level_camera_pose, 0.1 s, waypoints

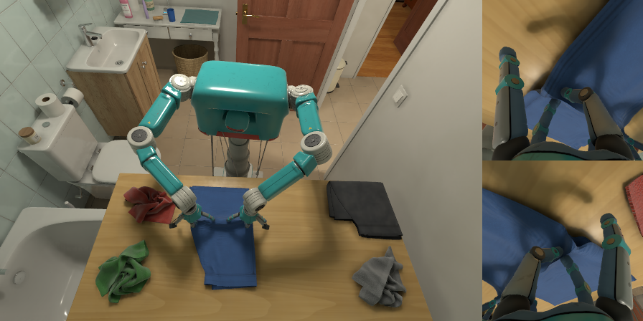R -152 987 360, 9 100 0, 0 0 100, 0, tips 0 -8 122, 75 0 122, 0 5 119, -75 0 122. L 64 985 360, -9 100 0, 1 0 -100, 4, tips 0 6 122, 85 0 118, 0 -12 122, -78 0 121. Base. Camera 1881, 4 82 57, 100 -4 0
R462747340509600500500500600000t500500500i500500500m500500500r500500500 L516746340491600500501500400004t500500500i500500500m500500500r500500500 B500500500

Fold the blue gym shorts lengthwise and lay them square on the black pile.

R462750340510599500500500600000t500508496i500500499m500493496 L516750340490599500501500400000t500481486i501500499m500528479
